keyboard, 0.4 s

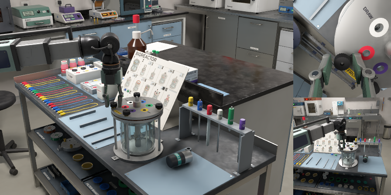R -134 508 1192, 0 100 0, 100 0 -7, 36. Base. Camera 1501, -1 38 93, 100 2 0

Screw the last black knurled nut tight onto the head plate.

> q48
